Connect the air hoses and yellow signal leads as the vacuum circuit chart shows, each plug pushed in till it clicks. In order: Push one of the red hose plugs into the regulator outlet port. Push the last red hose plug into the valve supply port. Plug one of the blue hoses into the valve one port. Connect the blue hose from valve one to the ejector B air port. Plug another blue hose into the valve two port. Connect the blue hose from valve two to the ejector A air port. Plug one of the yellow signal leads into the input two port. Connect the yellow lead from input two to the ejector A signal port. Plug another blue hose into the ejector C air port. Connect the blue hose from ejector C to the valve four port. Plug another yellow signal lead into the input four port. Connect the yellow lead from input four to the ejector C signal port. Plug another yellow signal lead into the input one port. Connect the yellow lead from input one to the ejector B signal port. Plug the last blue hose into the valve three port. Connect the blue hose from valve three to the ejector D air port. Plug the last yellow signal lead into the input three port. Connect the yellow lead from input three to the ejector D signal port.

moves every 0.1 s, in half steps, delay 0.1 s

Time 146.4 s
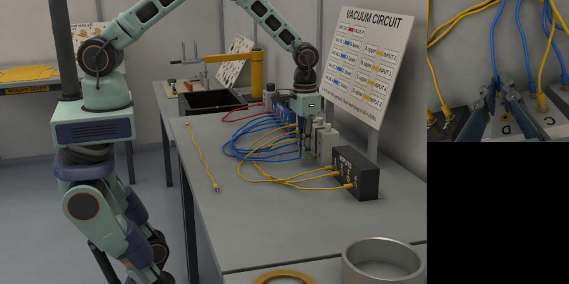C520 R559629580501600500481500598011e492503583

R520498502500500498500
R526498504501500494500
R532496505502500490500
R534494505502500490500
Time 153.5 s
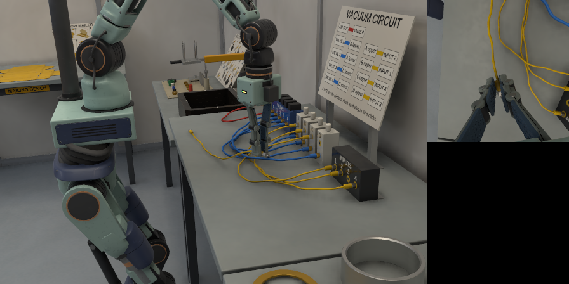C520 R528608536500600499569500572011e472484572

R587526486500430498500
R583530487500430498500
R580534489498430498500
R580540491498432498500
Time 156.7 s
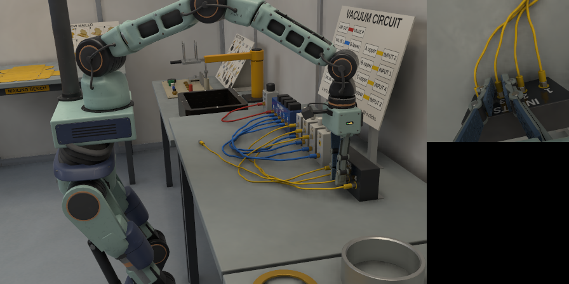C520 R572627534500600499481501598023e497521561

R500494500
R493468503
R479440510500498500500
R450430532500486500500
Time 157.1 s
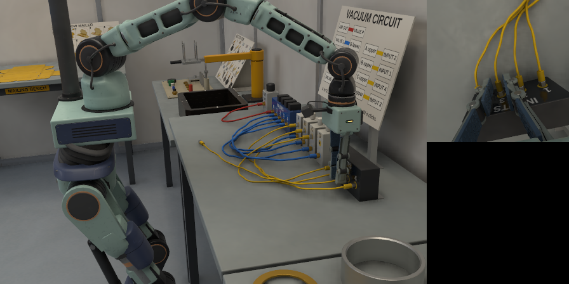C520 R571623534500600499481501598023e494515562

R424436557500474500500
R410452576500460500500
R407470586500450502527
R408484594502446502500
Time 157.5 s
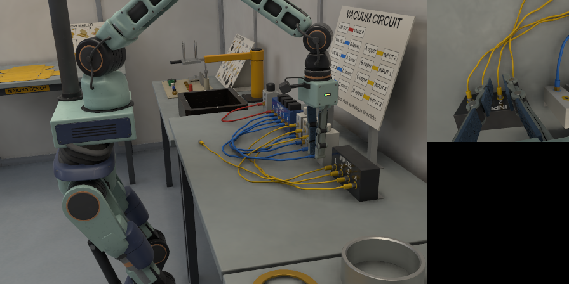C520 R555611547502600499458502591023e480492568

R409490597502446502500
R411494599502444502500
R412496602502444502500
R413498600500446502500
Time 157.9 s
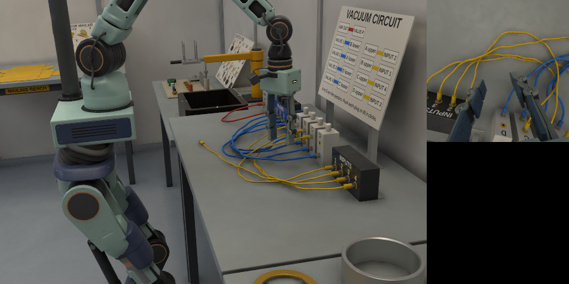C520 R535609568502600499425502566050e467479575

R415502600500446502500
R414504604501446504500
R417506600501446504500
R421506599502446502500
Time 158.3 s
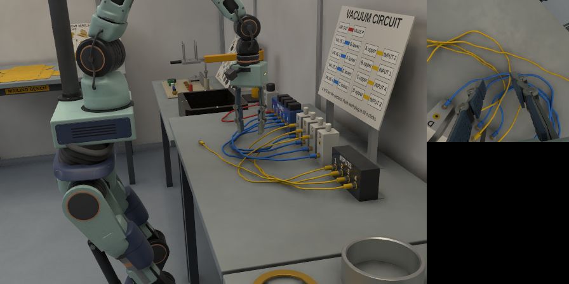C520 R518609588502600499407502536050e459474581

R420508603502448500500
R418512605502446502500
R418514605502446502500
R422516604502446502500
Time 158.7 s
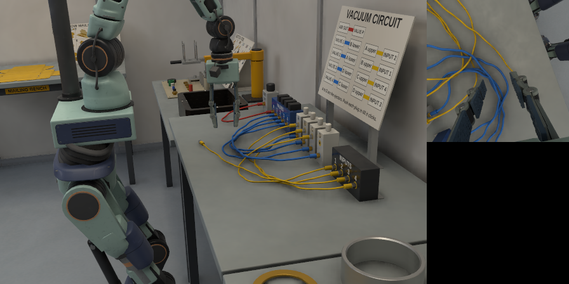C520 R498611613501600499400501490050e451470590

R425520600502450502500
R441526581502464500500
R461528555502482500500
R479518528
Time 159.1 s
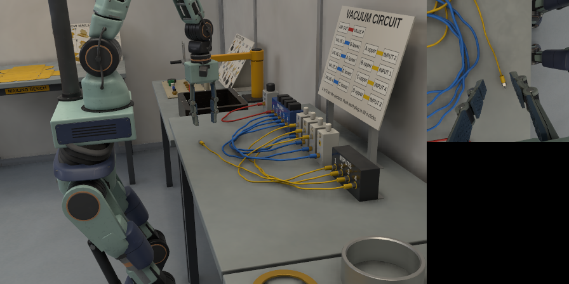C520 R483616632502600500409501460050e453472599

hold
hold
hold
R502514498500500500473
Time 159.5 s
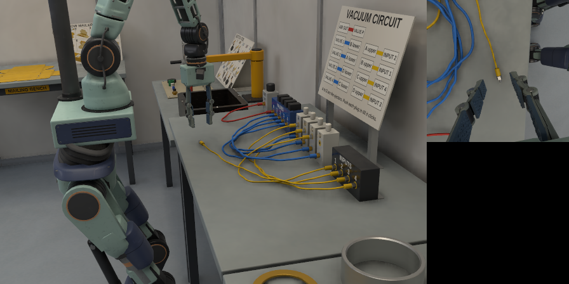C520 R482617634501600500409501459050e453472599

R503528497
R503540497
R501546496
R500542498
